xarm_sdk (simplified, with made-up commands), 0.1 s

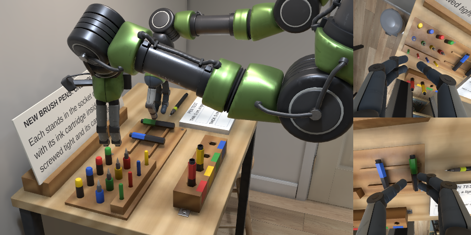R 578 -164 62, 0 0 -100, 0 -100 0, 21, tips 0 -20 145, 12 19 147, -12 19 147. L 542 159 171, 0 0 -100, 34 -94 0, 18, tips 0 18 146, 12 -17 147, -12 -17 147. Base. Camera 194 777 585, 29 -83 -47, -94 -33 1
right.set_servo_cartesian([577.9, -164.1, 62.2, -179.9, -0.2, 0.2])
right.set_gripper_position(145)
right.move_thumb(0.0, -19.6, 145.4)
right.move_index(11.5, 18.9, 146.6)
right.move_middle(-11.5, 18.9, 146.7)
left.set_servo_cartesian([541.9, 158.9, 171.3, -179.9, -0.1, 19.9])
left.set_gripper_position(120)
left.move_thumb(0.0, 18.2, 145.8)
left.move_index(11.5, -16.8, 146.6)
left.move_middle(-11.5, -16.8, 146.6)
base.move(0.0, 0.0, 0.0)

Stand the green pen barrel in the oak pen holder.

right.set_servo_cartesian([576.9, -169.4, 41.4, -179.9, -0.2, 1.7])
right.set_gripper_position(144)
right.move_thumb(0.0, -19.1, 145.1)
right.move_index(11.5, 19.0, 146.5)
right.move_middle(-11.5, 19.1, 146.9)
left.set_servo_cartesian([542.0, 158.9, 171.3, -179.9, 0.0, 19.9])
left.set_gripper_position(122)
left.move_thumb(0.0, 18.4, 145.9)
left.move_index(11.5, -16.7, 146.9)
left.move_middle(-11.5, -16.7, 146.9)
base.move(0.1, 0.1, 0.0)
